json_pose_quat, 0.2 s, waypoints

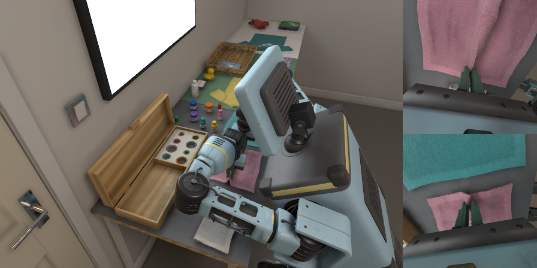R 367 -234 32, 0 0 -100, -100 0 0, 7. L 374 -48 32, 1 -1 -100, -100 -1 -1, 5. Base. Camera 207 698 899, 28 -71 -64, -93 -36 -2
{"right": {"position": [0.367, -0.234, 0.032], "rotation": [0.002, -0.706, 0.708, 0.000], "gripper": 0.007}, "left": {"position": [0.374, -0.048, 0.032], "rotation": [0.001, 0.710, -0.704, 0.005], "gripper": 0.005}, "base": [0.000, 0.000, 0.000]}

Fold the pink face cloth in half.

{"right": {"position": [0.367, -0.235, 0.056], "rotation": [0.001, -0.706, 0.708, -0.001]}, "left": {"position": [0.372, -0.047, 0.057], "rotation": [0.000, 0.710, -0.704, 0.005], "gripper": 0.007}}
